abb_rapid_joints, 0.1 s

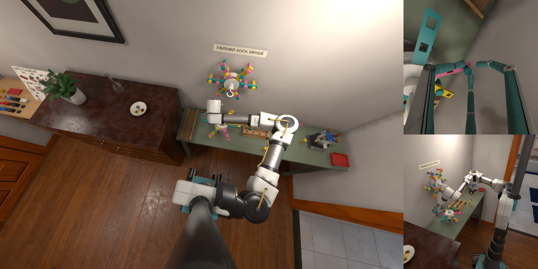R joints 97 23 -106 113 57 -77 97, 637 34 956, 51 2 -86, 86 2 51, 30, tips 0 -22 200, 18 11 199, -18 11 199. Torso joints 353. Base. Camera 64 6 1852, 35 8 -93, 21 -98 0
MoveAbsJ [97.4,22.5,-106.3,113.4,56.9,-76.6,96.9], vmax, fine, tool0;
g_MoveTo 30.2;
Set_thumb [0.0,-21.8,199.7];
Set_index [18.2,11.1,199.1];
Set_middle [-18.4,10.9,199.2];
Set_torso [353.0];
Set_base [0.0,0.0,0.0];

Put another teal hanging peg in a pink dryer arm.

MoveAbsJ [96.6,22.3,-106.6,113.1,56.0,-76.4,97.3], vmax, fine, tool0;
Set_thumb [0.0,-21.6,199.7];
Set_index [18.0,11.1,199.1];
Set_middle [-17.9,10.8,199.1];
Set_base [-0.1,0.1,0.0];
